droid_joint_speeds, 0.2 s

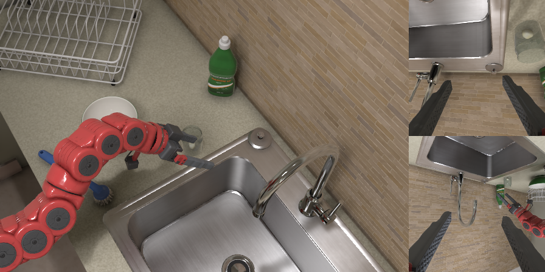R joints -13 15 15 18 90 -31 -57, 647 89 1195, 12 92 -38, -99 15 5, 80. L joints 72 8 -24 24 -19 -28 -26, 539 620 1062, 60 38 -71, -66 74 -16, 80. Torso joints 860. Camera 679 31 2101, -11 52 -85, 97 25 2

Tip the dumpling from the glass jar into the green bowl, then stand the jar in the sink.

[0.00, 0.00, 0.00, 0.00, 0.00, 0.00, 0.00, 0.00, -0.04, -0.09, 0.18, 0.01, -0.12, 0.18, 0.13, 0.00, 0.000]
